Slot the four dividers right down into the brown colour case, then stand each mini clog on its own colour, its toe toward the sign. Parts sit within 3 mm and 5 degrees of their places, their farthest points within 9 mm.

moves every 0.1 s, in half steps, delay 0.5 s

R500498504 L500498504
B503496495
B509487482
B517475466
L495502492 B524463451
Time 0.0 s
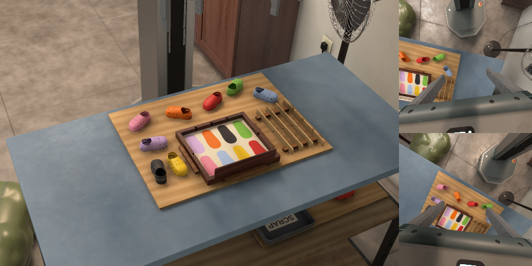C542 R494699589500600500568500574128e414658594 L578709633500600500568500574128e627656702

B529455441
B531451436
B530452436
B527458442
B522467454
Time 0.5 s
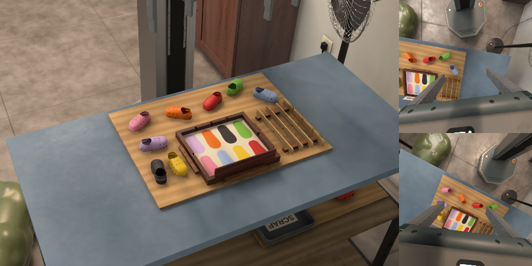C542 R479699580500600500574501567128e399658591 L567709616500600500574500567128e621656678

B515478469
B506490486
hold
hold
hold
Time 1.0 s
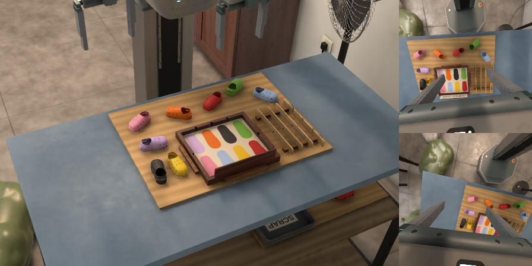C542 R438700558501600500587499549128e363658588 L531709574501600501587499549128e599655625

hold
hold
hold
hold
hold
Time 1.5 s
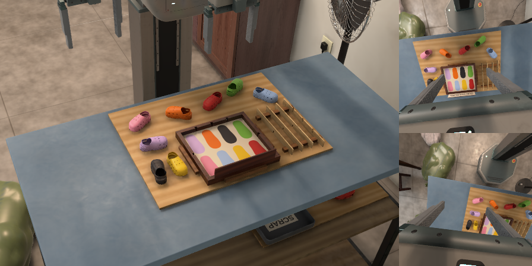C542 R435699559500600500588500547128e359658589 L528709573500600500588500547128e597656620

hold
hold
hold
L509502502500500500460
L519506503500500500460
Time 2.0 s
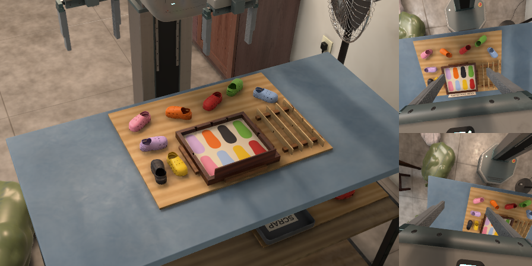C542 R434699558500600500588500547128e359658588 L527709572500600500588500547128e596656620

L544520501500500500460
L565536498500500500460
L585554495500502500460
L594566495500502500464
L598574496
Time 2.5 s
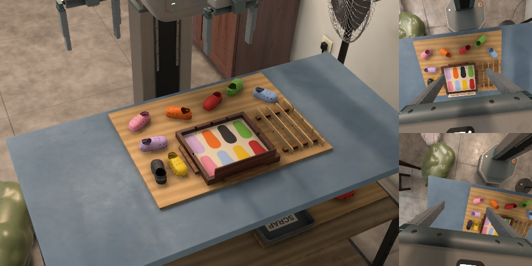C542 R434700557500600500588500547128e359658588 L528710571500600500588500547095e597656620

L598580496
L598584496
L598588496498502500500
L598590496
L598594496e548558535
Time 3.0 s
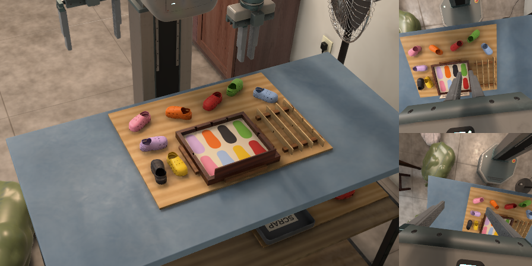C542 R434699557500600500588500547128e359658588 L545721570500600500589500546022e609665625

L598596496e544556536
L598598496
L597600494500502498500
L594600495
L581588496
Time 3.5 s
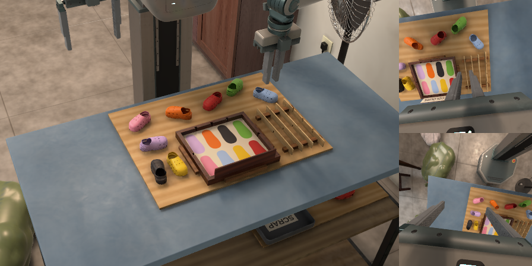C542 R434699558500600500588500547128e359658589 L566740568500600500589500545022e622678633

L567572497
L545546499
L527526501498500500500
L513510501
hold
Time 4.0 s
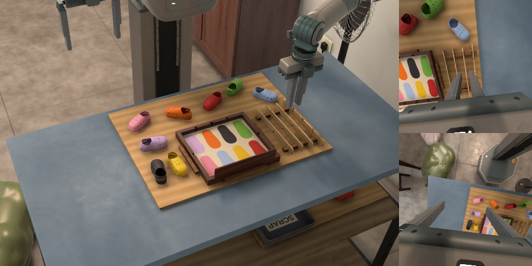C542 R434699558500600500588500547128e359658589 L585761567500600501589500545022e629690640

hold
hold
hold
hold
L501498504
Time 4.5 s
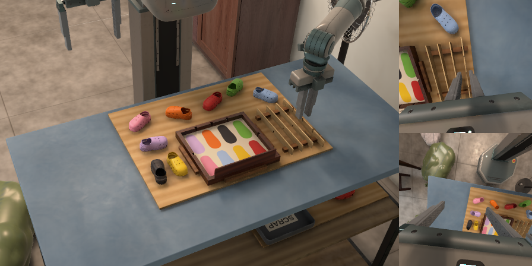C542 R434699558500600500588500547128e359658589 L592768566500600500590500545022e631694642

L500496506
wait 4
L502510501
L502524501
L502534501
L502534501
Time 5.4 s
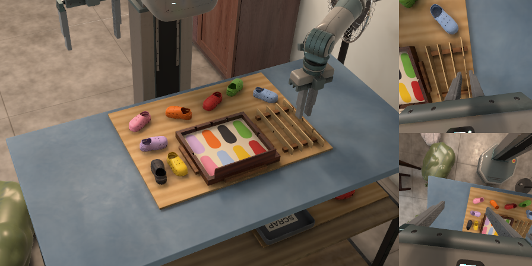C542 R434699558500600500588500547128e359658589 L591767567500600500590500545022e631694642

L502526501
L500518502
hold
hold
hold
L500498502500500500477
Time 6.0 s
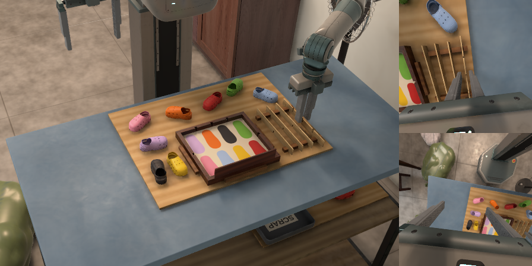C542 R434699558500600500588500547128e359658589 L592773567500600500590500545022e631697642

hold
hold
hold
hold
hold
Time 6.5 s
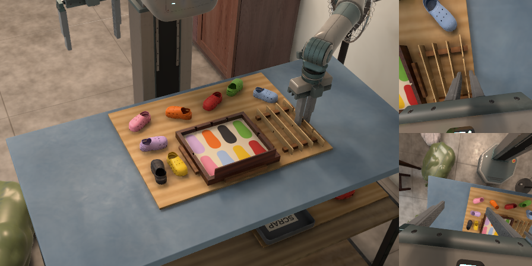C542 R434699558500600500588500547128e359658589 L592775566500600500590500545022e631698642

L500482502
L499464502
L496442501
L489434497500494500500
L467444486499476502500
L439464472499454502500
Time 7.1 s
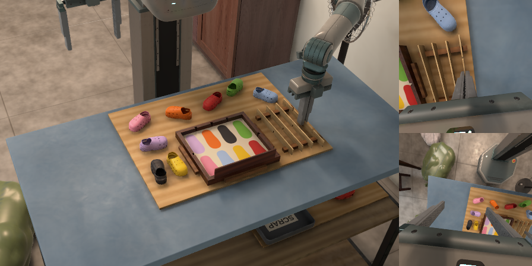C542 R434699558500600500588500547128e359658589 L592775567500600500590500544002e630697642

L411482457499434504500e449490439
L389492445500420506500
L378496442500414506500
L376498441500412506500
L376498443500410508500
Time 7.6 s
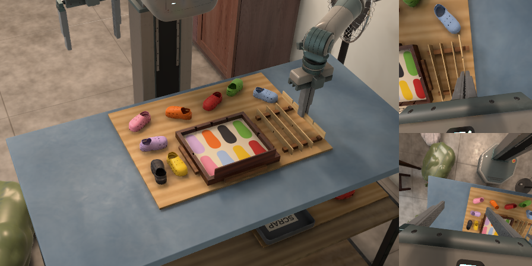C542 R434699558500600500588500547128e359658589 L589764565499600500586501551002e628692639

L376498441500410508500
L376498441500410508500
L376498441500410508500
L381500445500414508500
L393500451502422508500
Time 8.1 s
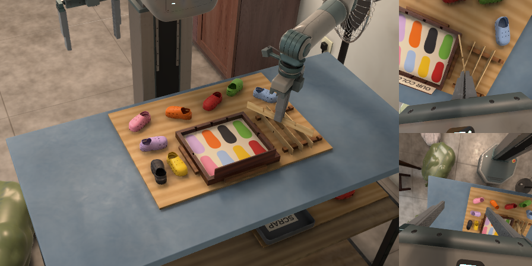C542 R434700557500600500588500547128e359658589 L565763553496600499543503590002e613692624

L418502463502440508500
L442502473501458506500
L468502487499476504500
L486500495499488502500
hold
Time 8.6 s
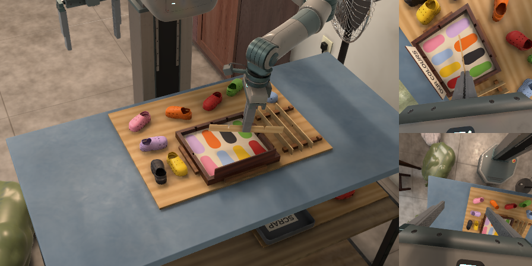C542 R434700557500600500588500547128e359658589 L539763540492600497480502598002e592693611

hold
L500498502
hold
hold
hold
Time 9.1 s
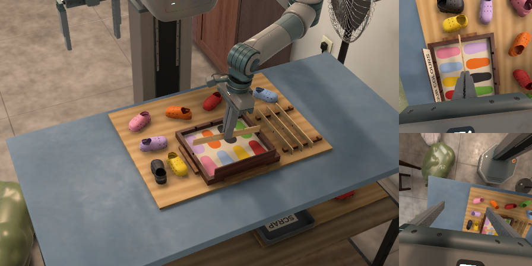C542 R434699558500600500588500547128e359658588 L529764535490599495456500590002e586694608

L503504505
L503510505
L505516505
L503514505
L503510505
L503504503501500498500
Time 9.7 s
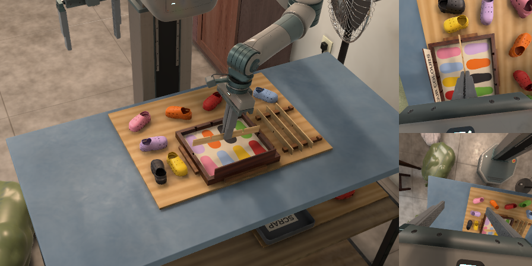C542 R434699558500600500588500547128e359658589 L529764535490599495456500590002e586694608

L503508503502500493500
L501516504505498488500
L501522504507498486500
L500524502507500486500
L500526502
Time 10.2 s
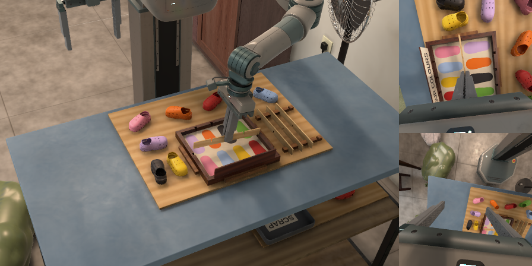C542 R434699558500600500588500547128e359658589 L530767536491599495456500590002e586696608

L500528502501500496500
L499524504
L499518504
L501506504
L501500504
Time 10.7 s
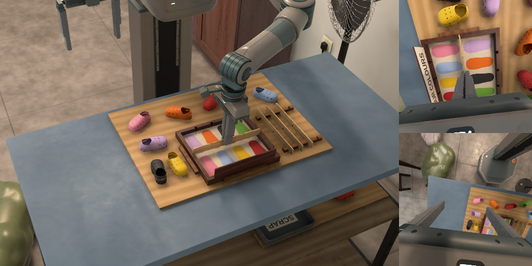C542 R434699558500600500588500547128e359658588 L530771536499600500456500590002e579696606

L501498504
hold
hold
hold
L499498504500500500520
hold
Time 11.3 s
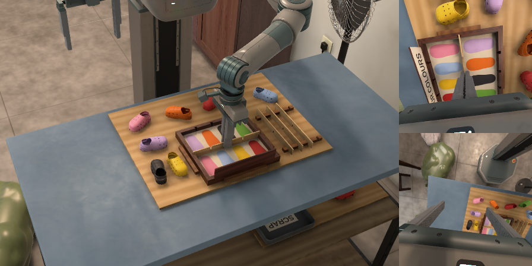C542 R434700558500600500588500547128e359658588 L530773536501600500456501590002e579697605

hold
L500498502
L500490502
L500474502
L503456503500502500500
L508442506500506500500
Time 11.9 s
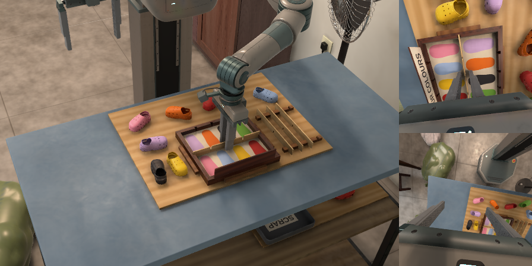C542 R434699558500600500588500547128e359658589 L530773536501600500456500590022e579697605

L520446515500524500500
L538462529500548500500
L558480541500572500500
L572492550500590500500
L580496556500600502500
L583498558502604501500
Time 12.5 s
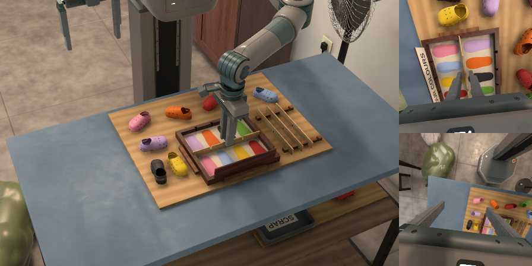C542 R434699558500600500588500547128e359658588 L530766536501600500458500591022e580692606

L581498560502606500500
L581500560502606500500
L578504557500602500500
L575512553502594500500
L563520546502580500500
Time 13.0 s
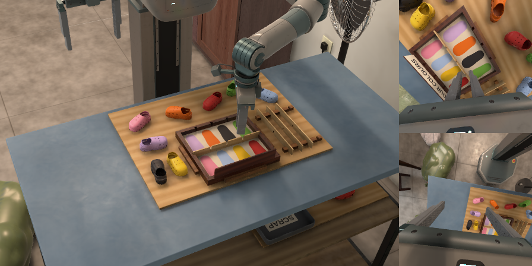C542 R434699558500600500588500547128e359658588 L543762545500600499514501599022e598691614

L548524535502560500500
L531522523500540500500
L516514513
hold
L503502503
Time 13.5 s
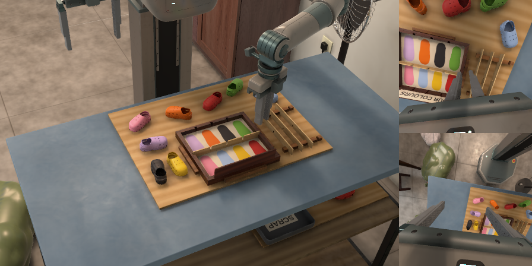C542 R434699558500600500588500547128e359658589 L560764556500600499577500564022e614692624

hold
L500500502500500500500
hold
hold
L502510501
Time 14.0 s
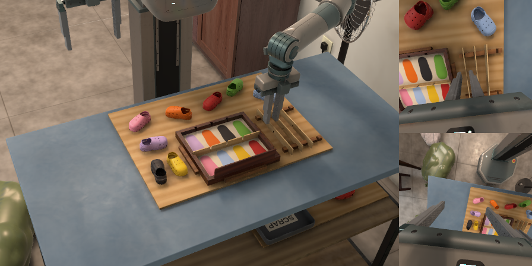C542 R434699558500600500588500547128e359658589 L565767559500600500590500545022e617694627

L502522501
L505532503
L503532503500502500500
L502524501
L500516502
hold
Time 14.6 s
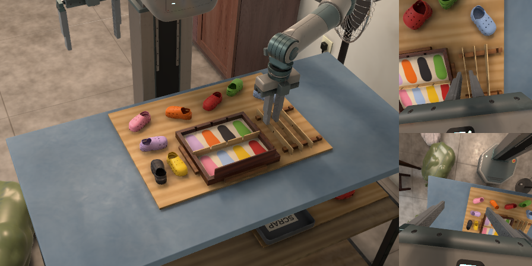C542 R434699558500600500588500547128e359658589 L565769559500600500590500545022e617695627

hold
hold
L500498502500500500478
hold
hold
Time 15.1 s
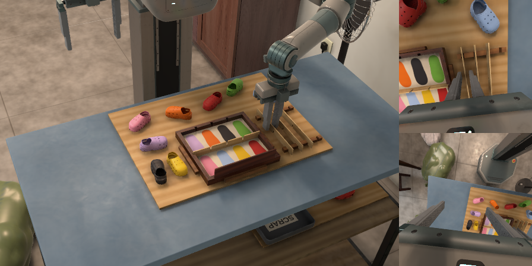C542 R434699558500600500588500547128e359658589 L565775559500600500590500544022e617698627

hold
L501490504
L501474504
L499454502
L496436501
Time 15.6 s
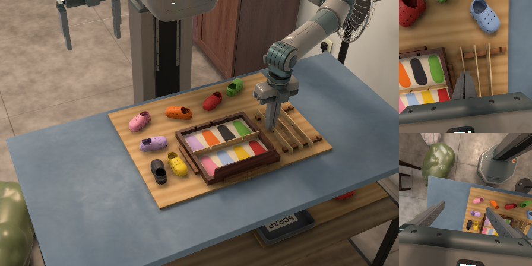C542 R434699558500600500588500547128e359658589 L565775559500600500590500544002e616698627

L479436497
L449452494502500501500
L416472486505500503500
L391486476507500502500e418494438
L378494467507500502500e402498432
L374498460505500503500e390500431
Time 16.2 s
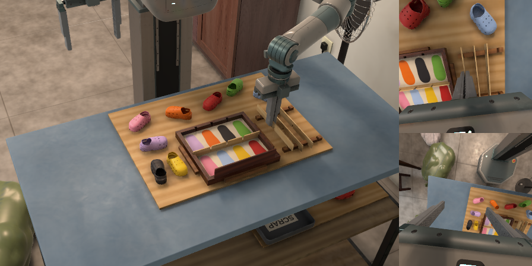C542 R434699558500600500588500547128e359658589 L565767559500600500590500544002e616693627

L376498451505500505500
L381498439505500505500
L388500433
L398500431503498503500
L416500439502500501500
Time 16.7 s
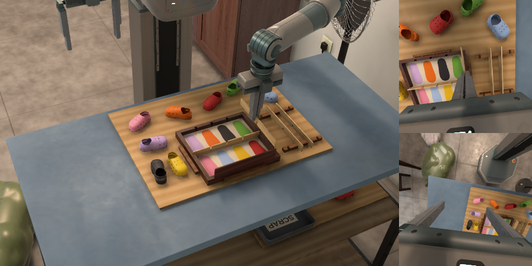C542 R434700557500600500588500547128e359658589 L546762554499600504590499544002e600691615

L441500453502500501500
L464500470
L484500485
hold
hold
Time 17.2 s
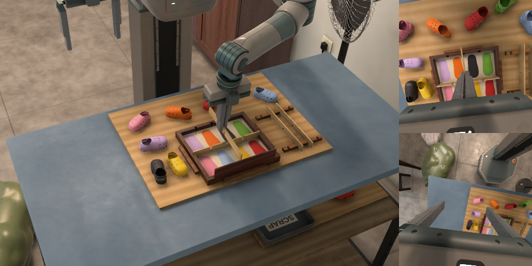C542 R434700557500600500588500547128e359658588 L521763541496600509590500544002e572693603

hold
hold
L500504500
L502512500
L502516500
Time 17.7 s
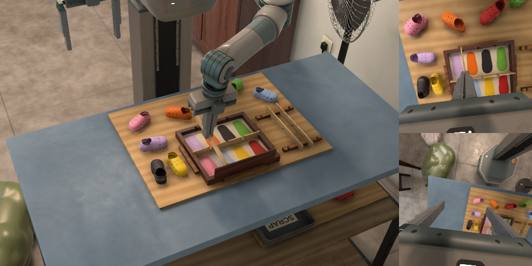C542 R434699558500600500588500547128e359658588 L515763535495599510590500544002e563693602

L502514500
L502510500
L504506501498498500500
L502510501493500498500
L503518503489500497500
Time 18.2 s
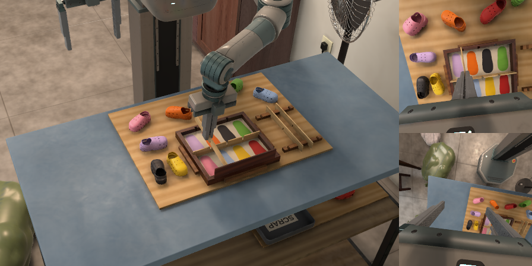C542 R434699558500600500588500547128e359658588 L515765535495599510590500544002e562694601

L501524504486500495500
L499528504486500495500
L499530504
L499530504
L499524504
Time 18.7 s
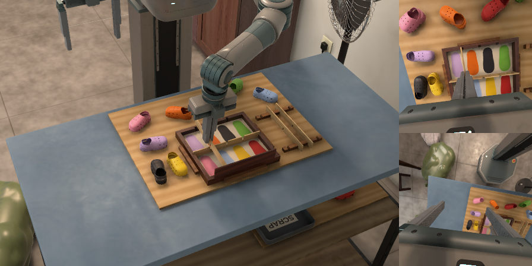C542 R434699558500600500588500547128e359658588 L515768534497600506590500544002e564695602

L501518504500500500500
L501510504
L499502504
L499500504
hold
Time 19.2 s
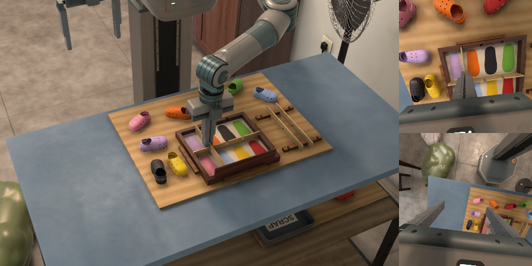C542 R434699558500600500588500547128e359658588 L515772534499600500590501544002e567697602

hold
hold
L499500504500500500520
hold
hold
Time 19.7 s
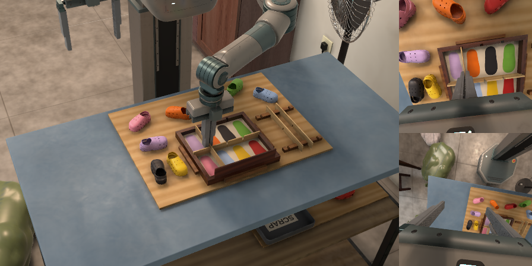C542 R434700557500600500588500547128e359658588 L515773534500600500590500545002e567697602

hold
L502488501
L502474501
L503456503
L508442506
L524444514
